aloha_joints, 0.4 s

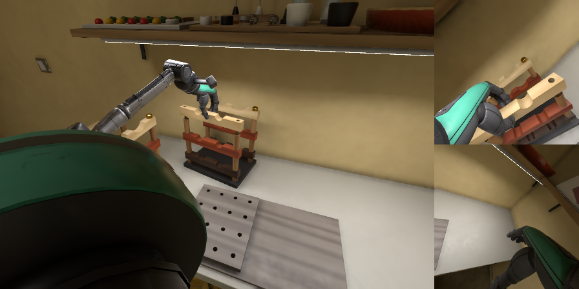R joints 73 28 -42 112 48 -116 54, 464 -92 423, 0 0 -100, 100 0 0, 96, tips 15 -12 123, 21 106 124, 4 106 125, -13 107 122, -28 104 102. L joints -16 72 39 83 66 -63 4, 429 671 295, 12 6 -99, -91 -39 -13, 21, tips 15 -27 124, 24 -64 125, 6 -64 125, -10 -43 56, -22 -41 51. Torso joints 388. Base. Head 56 33. Camera 58 74 617, 47 69 -55, 82 -57 -1
[-0.274, 1.250, 0.676, 1.449, 1.146, -1.107, 0.071, 0.22, 0.015, -0.027, 0.124, 0.024, -0.064, 0.125, 0.006, -0.064, 0.125, -0.010, -0.043, 0.056, -0.022, -0.041, 0.051, 1.271, 0.483, -0.734, 1.961, 0.833, -2.018, 0.936, 1.00, 0.015, -0.012, 0.123, 0.021, 0.106, 0.124, 0.004, 0.106, 0.125, -0.013, 0.107, 0.122, -0.028, 0.104, 0.102, 0.388, 0.000, 0.000, 0.000, 0.969, 0.570]

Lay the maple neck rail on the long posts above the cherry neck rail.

[-0.277, 1.233, 0.662, 1.451, 1.135, -1.086, 0.070, 0.07, 0.017, -0.043, 0.120, 0.023, -0.056, 0.123, 0.005, -0.056, 0.122, -0.010, -0.042, 0.056, -0.021, -0.041, 0.051, 1.270, 0.483, -0.733, 1.960, 0.833, -2.018, 0.936, 1.00, 0.015, -0.012, 0.123, 0.021, 0.106, 0.124, 0.004, 0.106, 0.125, -0.013, 0.107, 0.122, -0.028, 0.104, 0.102, 0.388, 0.000, 0.000, 0.000, 0.968, 0.570]
